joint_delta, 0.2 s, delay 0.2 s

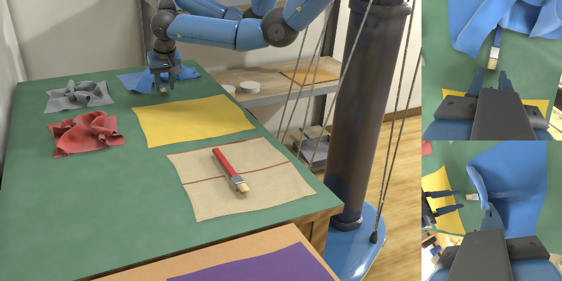R joints 35 7 107 27 -114 -22, 440 -358 884, 21 36 -91, -1 -93 -37, 2. L joints -40 32 62 18 -81 -55, 485 -218 838, -3 -37 -93, -100 8 0, 35. Torso joints 687. Base. Camera 762 927 1312, -30 -81 -50, -93 36 -2

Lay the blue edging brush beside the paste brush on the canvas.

R500500500501500500498 L456588338469560520497 B500500500
